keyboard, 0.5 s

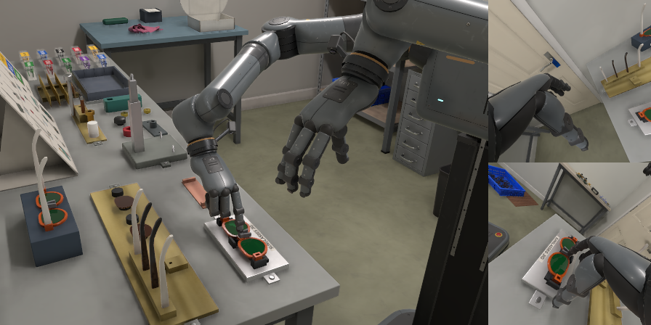R -33 567 852, 2 100 -2, 47 -2 -88, 61, tips 17 -7 124, 28 99 125, 6 44 75, -13 40 66. L 112 324 619, 0 100 0, 76 0 64, 96, tips 17 13 122, 29 -106 123, 6 -107 125, -18 -107 121. Camera 618, 1 46 89, 100 -2 0

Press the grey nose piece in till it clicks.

R> a1 r40 s1 x1 index 0 3 0 L> s1
